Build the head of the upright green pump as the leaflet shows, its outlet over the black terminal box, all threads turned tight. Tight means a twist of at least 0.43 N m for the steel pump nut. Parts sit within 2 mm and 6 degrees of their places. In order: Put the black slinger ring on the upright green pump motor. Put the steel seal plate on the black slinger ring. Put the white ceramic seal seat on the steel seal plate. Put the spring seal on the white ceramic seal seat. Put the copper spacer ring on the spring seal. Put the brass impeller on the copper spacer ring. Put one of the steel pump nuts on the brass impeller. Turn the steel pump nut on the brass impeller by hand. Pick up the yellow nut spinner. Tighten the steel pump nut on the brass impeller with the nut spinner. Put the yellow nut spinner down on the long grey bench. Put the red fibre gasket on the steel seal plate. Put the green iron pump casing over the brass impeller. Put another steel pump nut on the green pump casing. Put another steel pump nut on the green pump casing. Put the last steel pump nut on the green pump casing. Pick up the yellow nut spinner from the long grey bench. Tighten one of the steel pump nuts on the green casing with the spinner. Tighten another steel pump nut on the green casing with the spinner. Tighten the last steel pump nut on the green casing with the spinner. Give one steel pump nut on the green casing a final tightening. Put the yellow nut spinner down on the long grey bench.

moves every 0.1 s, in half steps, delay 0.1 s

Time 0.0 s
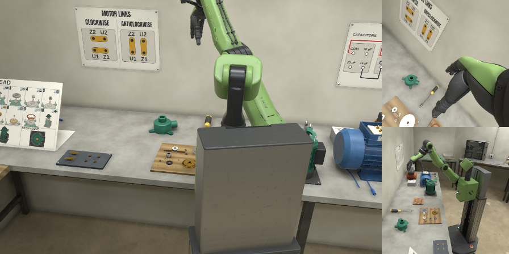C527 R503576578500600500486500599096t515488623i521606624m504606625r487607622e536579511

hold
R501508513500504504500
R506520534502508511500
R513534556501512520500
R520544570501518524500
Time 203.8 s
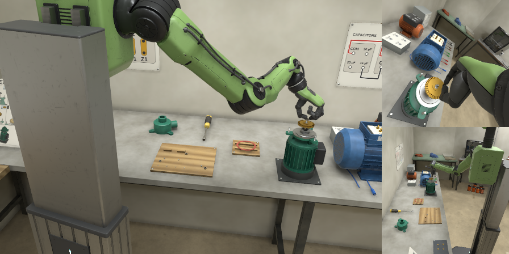C527 R607637523500600500597500475001t518534607i519554609m507545563r490543556e538592470

R501508515500490500500
R500510511500492500500
R502510507500494500500
R501510503
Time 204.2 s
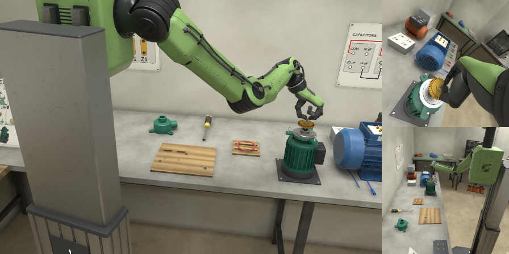C527 R608638526500600500598500481001t518534607i519554609m507545563r490543556e537592471

R500506500
hold
hold
Rt500503498i501496498r500500501
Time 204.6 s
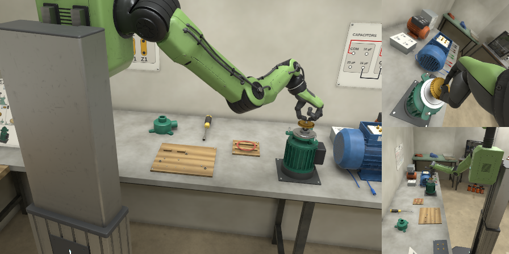C527 R608639526500600500598500483000t517534607i519554608m507545563r490543556e537592471

Ri501497498m500499502r500499502
R500500500500498500500m500499503r500499503
R500502500
Rm500500502r500500502
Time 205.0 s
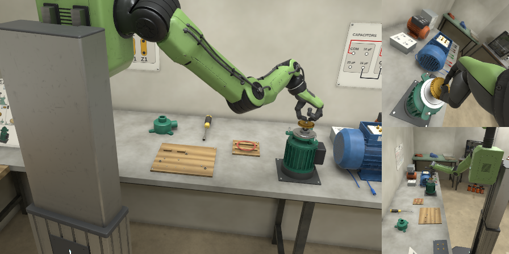C527 R608639526500600500599500483000t517534607i519554609m507544565r490542558e537592471

R499502502
R499502504500498500500
hold
R499502502i500496498
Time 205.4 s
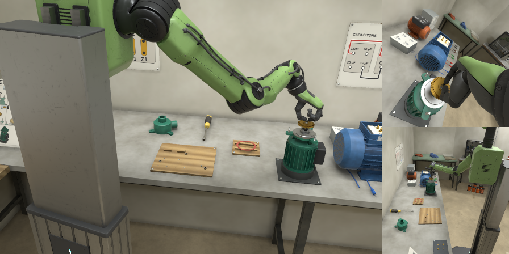C527 R608640526500600500599500484000t517534606i519554608m507544567r490542560e537592471

Rt500503498i500495498r500500499
Rt501504498m500500499
Rt501505498i501494497m500501498r500501498
Ri501496498m500500501r500500501
Rt500500499i500502499m500500503r500499502
Rt500498500i501505500m500499504r500499503
Rt498498500i502504500m500500503r500500503
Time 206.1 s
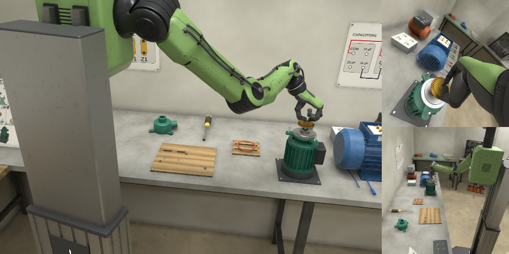C527 R608640526500600500599500484000t517535606i519555608m507544567r490542560e537592471

Rt494499500i505501500m500500503r500500503
R501500498t492501500i507498500
Rt492502500i506497500m500500502r500500502
Rt497503500i503496500
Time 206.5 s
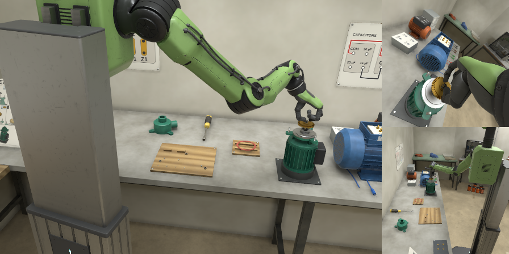C527 R608640526500600499599500484002t510534606i525557608m507544571r490541563e537592471

Rt502505499i499494499m500500501
Rt505507499i495492498m500500501r500500501
Rt506505499
hold
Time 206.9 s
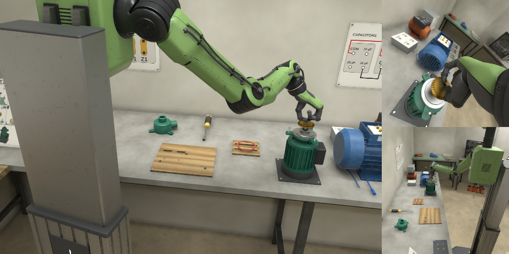C527 R608640526500600499599500484000t510538606i526552608m507544573r490542565e537592471

hold
Rt505504498i497495497m500501501
Rt506504498r500500501
Rt507504497
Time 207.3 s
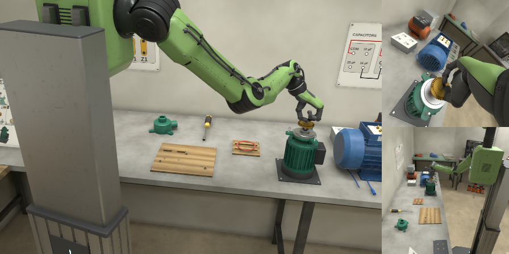C527 R608640526500600500599500484000t510537607i524553609m507544573r490541565e537592471

R499500504t507504497i497496497
Rt507504497i498496497
Rt507505497
R498500506t505499500i499502501
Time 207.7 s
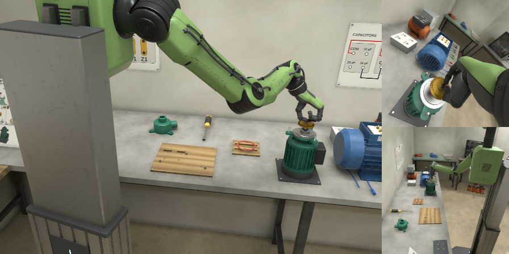C527 R608640526500600499599500484000t513536607i519553608m507545574r490541566e537592471

Rt505498499i499504500
Rt504497499i499506500
Rt501498499i501505500
Rt496499500i504502500
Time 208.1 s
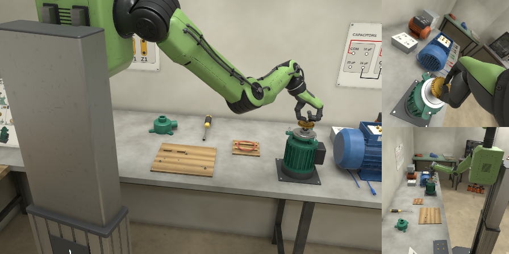C527 R608640527500600500599500484002t517534606i518557608m507545574r490541566e537592471

R501500496t492501500i507499500
Rt491502500i508496500
Rt494503500i504496500
Rt499504500i500495500
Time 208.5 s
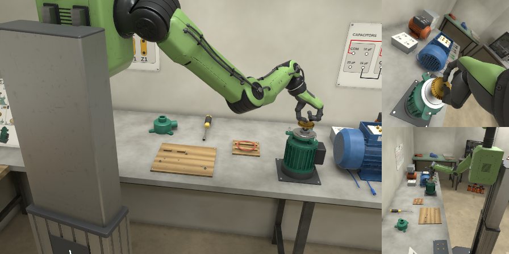C527 R608640526500600500599500484003t510533606i526557608m507545574r490541566e537592471

Rt504506499i496493498
Rt506507498i496492497
R498498499t506505499i497495498
hold
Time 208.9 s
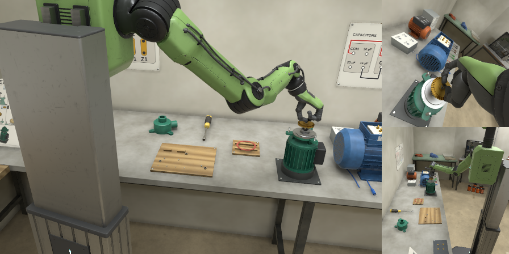C527 R608640526500600499599500484000t509537606i525552608m507545574r490541566e537592471

Rt505504498i496496497
R499500502t506504497
Ri496495496
Rt506505497
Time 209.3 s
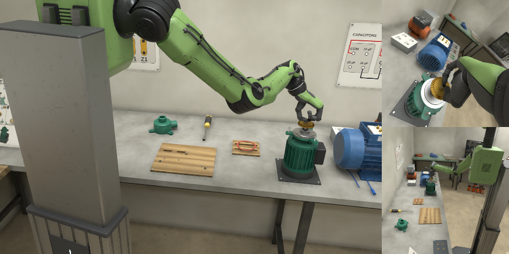C527 R608640526500600499599500484000t512536607i523553609m507545574r490541566e537592471

Rt506506497i498495497
hold
Rt505507496i500495497
R499502502t503500499i499502500
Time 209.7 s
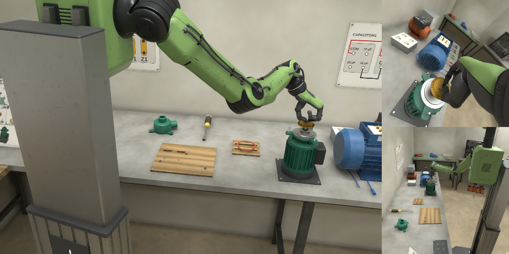C527 R608640526500600500599500484000t516534607i520554609m507545574r490541566e537592471

Rt502499499i498505500
Rt501498499
Rt497498500i502503500
Rt493500500i506500499
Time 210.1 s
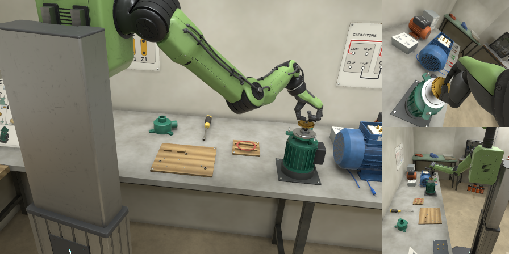C527 R608640527500600500599500484003t518534606i518558609m507545574r490541566e537592472

Rt491501500i509497499
Rt492502500i506497500
R501500498t497503500i502496500
Rt502506499i497494498
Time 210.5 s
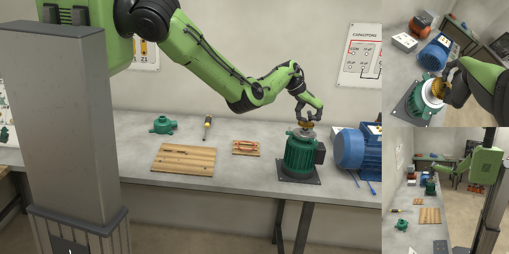C527 R608640526500600500599500484002t509534606i527556608m507545574r490541566e537592471

Rt505507498i495492497
Rt506505499
Ri497495498
hold
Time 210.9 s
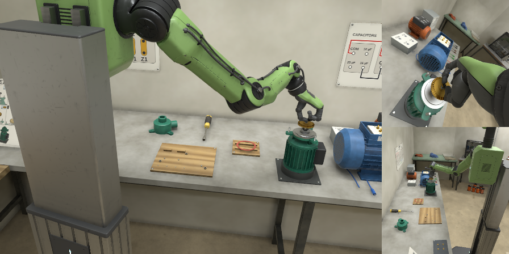C527 R608640526500600499599500484000t510537606i524553609m507545574r490541566e537592471

Rt506504498
R497502503t506504497i497495497
Rt507504497
Rt507504497i497496497
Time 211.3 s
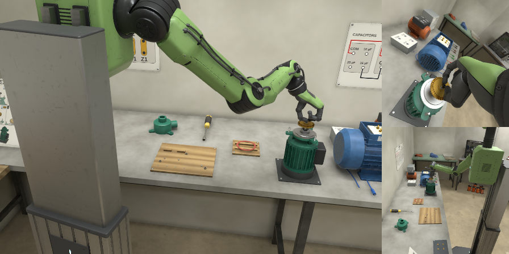C527 R608640526500600499599500484000t511537607i523553609m507545574r490541566e537592471

R498500506t507504497
Rt507504498
Rt505498500i499502501
Rt505497500i499505501
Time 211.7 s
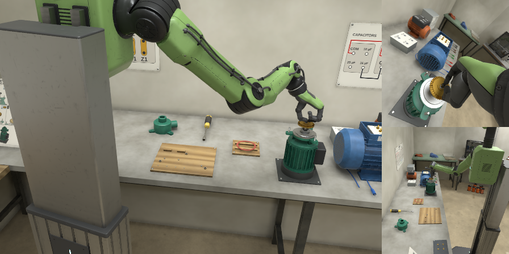C527 R608640525500600499599500484000t513536606i519553608m507545574r490541566e537592471

Rt504497499i499506500
Rt500498499i501504500
Rt495499500i504501500
R500498496t492501500i508498500
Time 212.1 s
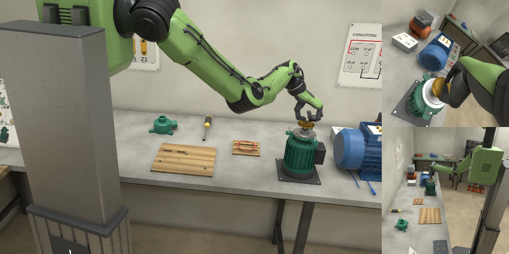C527 R608640527500600500599500484004t517532606i519559608m507545574r490541566e537592472

Rt491502500i507497500
Rt495503500i504496500
Rt500505500i499494499
Rt505507499i496493498
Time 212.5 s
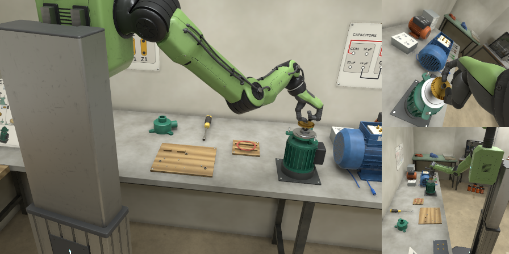C527 R608640526500600500599500484001t508534606i527556609m507545574r490541566e537592471

Rt506507498i496493497
Rt506504499i497495498
hold
Ri496495497
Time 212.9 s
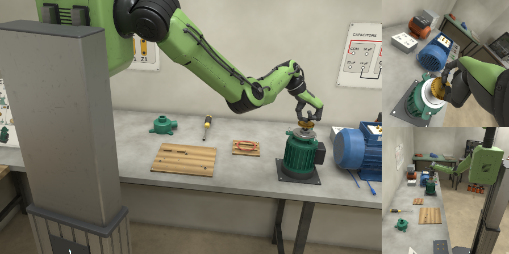C527 R608640526500600500599500484000t510537607i525553609m507545574r490541566e537592471

Rt505504497
Rt506505497
Ri498495496
Rt506506497i498495497
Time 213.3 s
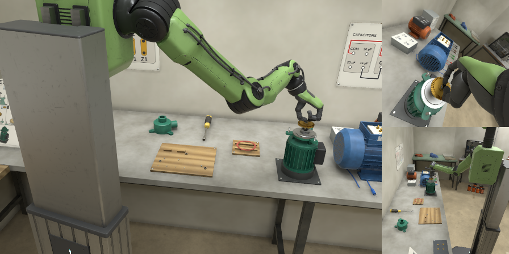C527 R608640526500600499599500484000t513535607i522553609m507545574r490541566e537592471

R499502502
Rt505506496i499495497
Rt503500499i499502500
Rt502498499i499505500
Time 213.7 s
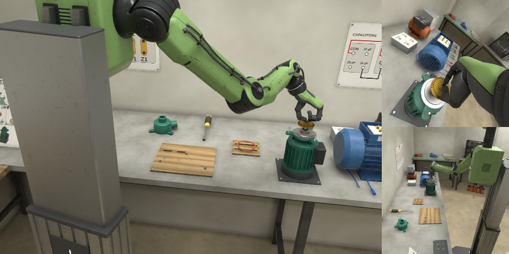C527 R608640526500600500599500484000t517534607i519554609m507545574r490541566e537592471

Rt500498499i500505500
Rt496499500i503503500
Rt493500500i507499500
R501498498t491502500i508497500
